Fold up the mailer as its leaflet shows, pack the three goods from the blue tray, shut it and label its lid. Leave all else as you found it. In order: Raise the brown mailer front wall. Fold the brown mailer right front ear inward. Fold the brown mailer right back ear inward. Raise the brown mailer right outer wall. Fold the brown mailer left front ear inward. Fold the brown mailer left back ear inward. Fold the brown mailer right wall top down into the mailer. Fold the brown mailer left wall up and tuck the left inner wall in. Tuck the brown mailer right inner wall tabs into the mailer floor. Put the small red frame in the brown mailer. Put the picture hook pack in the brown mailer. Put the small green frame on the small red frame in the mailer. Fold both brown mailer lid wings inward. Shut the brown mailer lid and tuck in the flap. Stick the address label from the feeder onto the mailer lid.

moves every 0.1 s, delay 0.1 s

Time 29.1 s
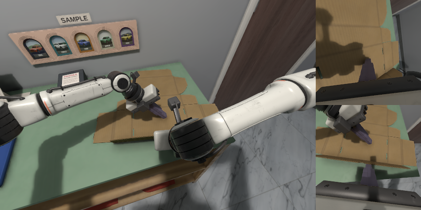C550 R512618312495589546599500510000e586543303 L508629344558581507580441508000e412564292 E498550

R499502531504500500500
R498507530
R498511527
R499514522
R500512516
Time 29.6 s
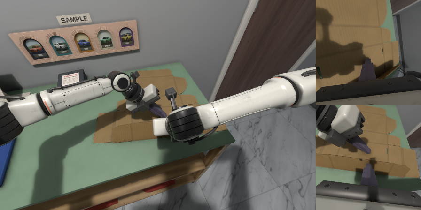C550 R511621326495587550599500510000e586543303 L508629344558581507580441508000e412564292 E498550

R500509511
hold
hold
hold
hold
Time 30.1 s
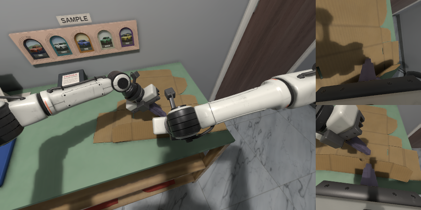C550 R511623328495587550599500511000e586544303 L508629344558581507581441508000e412564292 E498550

hold
hold
hold
hold
hold
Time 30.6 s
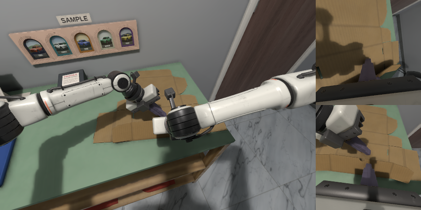C550 R511623328495586550599500511000e586544303 L508629344558581507581441508000e412564292 E498550

hold
R502495500500500500540
R503487493499500500540
R503485486496500500540e503487500
R503489479492500499540
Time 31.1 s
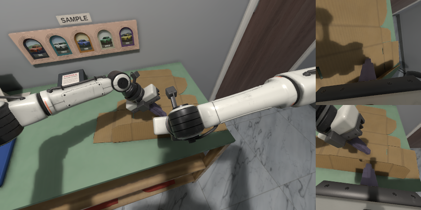C550 R511619325495587549599500511000e587542303 L508629344558581507580441508000e412564292 E498550

R503493477489500499540
R504497477487500499540
R511497480489500505540
R519496482491500511524
R523496482492499514500
